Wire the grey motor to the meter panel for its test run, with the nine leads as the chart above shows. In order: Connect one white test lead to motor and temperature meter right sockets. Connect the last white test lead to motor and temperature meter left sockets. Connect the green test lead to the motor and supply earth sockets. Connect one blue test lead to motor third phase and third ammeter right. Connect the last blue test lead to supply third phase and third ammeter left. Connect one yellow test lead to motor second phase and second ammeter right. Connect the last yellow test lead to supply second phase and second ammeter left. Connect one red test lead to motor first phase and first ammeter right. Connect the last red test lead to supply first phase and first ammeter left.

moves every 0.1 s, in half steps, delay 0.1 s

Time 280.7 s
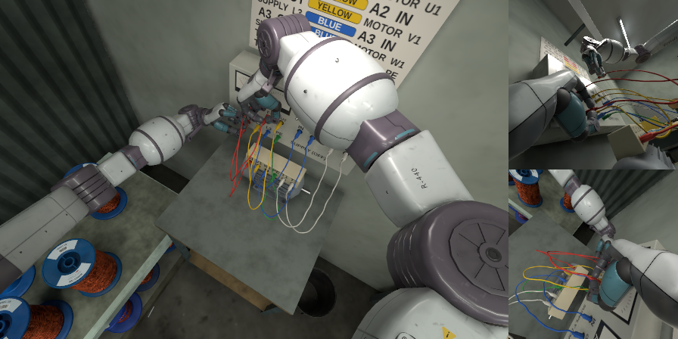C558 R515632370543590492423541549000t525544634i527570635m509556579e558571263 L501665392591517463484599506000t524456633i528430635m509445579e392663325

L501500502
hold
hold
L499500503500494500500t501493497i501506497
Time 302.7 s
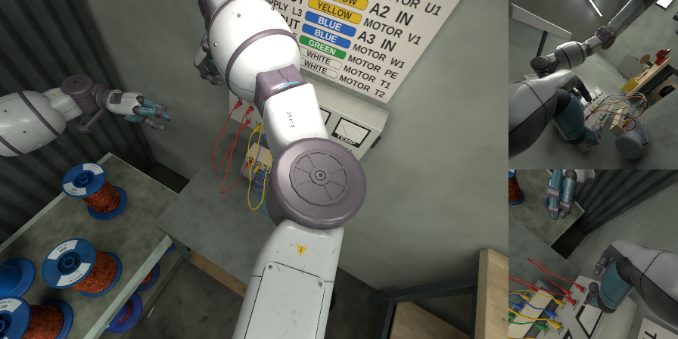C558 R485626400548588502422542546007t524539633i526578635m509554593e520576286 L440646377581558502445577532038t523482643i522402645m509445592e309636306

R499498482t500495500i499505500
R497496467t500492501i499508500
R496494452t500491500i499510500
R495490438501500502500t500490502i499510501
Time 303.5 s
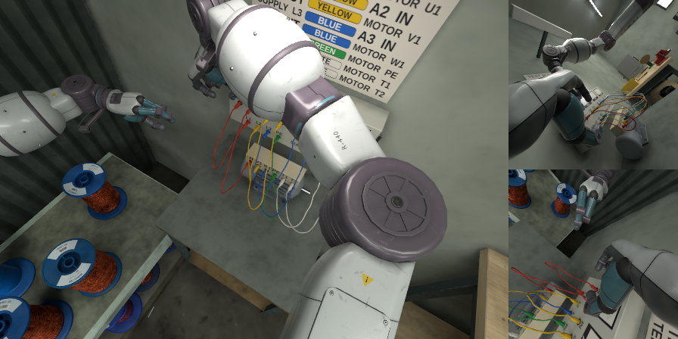C558 R484623381547588505421540547035t522521640i523597642m509554593e541573276 L440646377582558502445577532038t523482643i522402645m509445592e309636306

R532486419516498516500t499499501e607508418
R537486419517498518500e605512410
R536484417518498520500t502499500
R534484418520498519500
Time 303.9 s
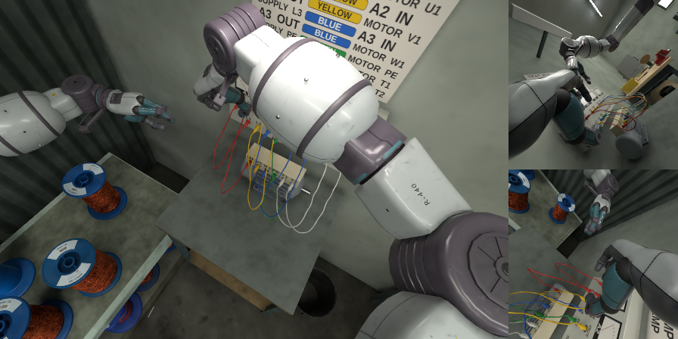C558 R490620365538591517417525549038t520518643i522598645m509554593e563574259 L441646377582558502445577532038t523482643i522402645m509445592e309636306

R535486420520498519500
R532488431516498516500
R526492444512498514500e551520425
R518496462508500509500
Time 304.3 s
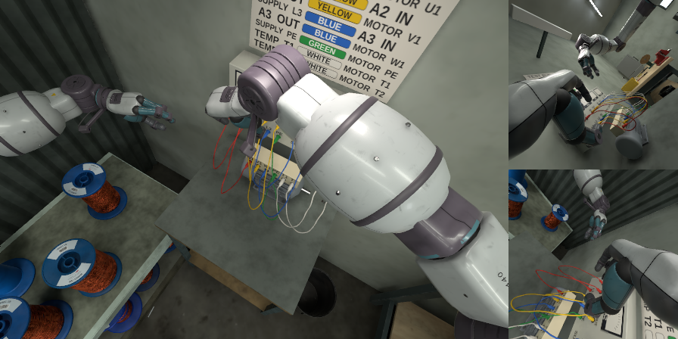C558 R497617348526591532414507551039t522518643i522598645m509554593e581581239 L440646377582558502445577532038t523482643i522402645m509445592e309636306

R512496477506500506500
R504498491
R501500497
hold
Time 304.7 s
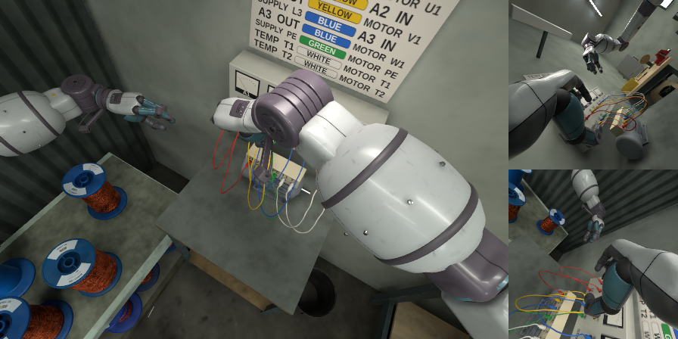C558 R499616343522590537414500550039t522518643i522598645m509554593e586583230 L440646377582558502445577532038t523482643i522402645m509445592e309636306

hold
hold
hold
hold
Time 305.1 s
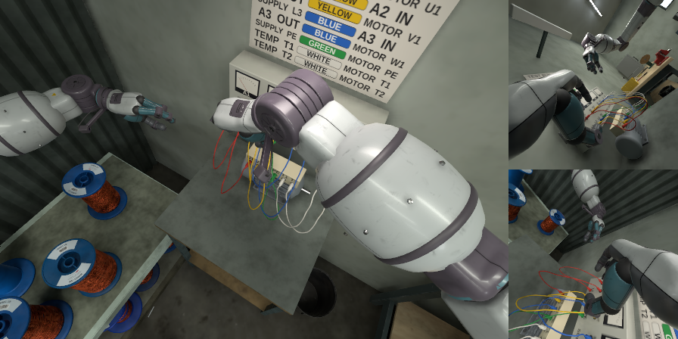C558 R499616343522591536414500550039t522518643i522598645m509554593e586583230 L440646377582558502445577532038t523482643i522402645m509445592e309636306

hold
hold
hold
hold
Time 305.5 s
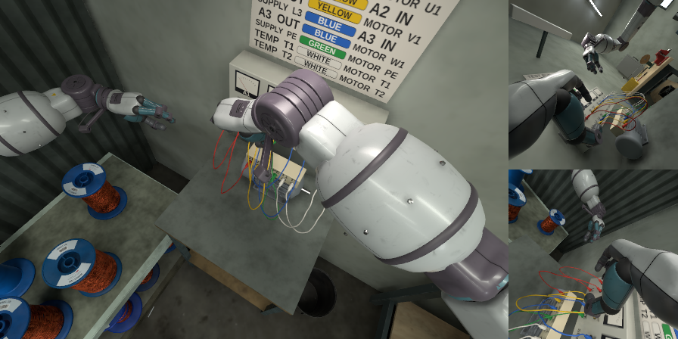C558 R499616343522591536414500551039t522518643i522598645m509554593e586583230 L440646377582558502445577532038t523482643i522402645m509445592e309636306

done
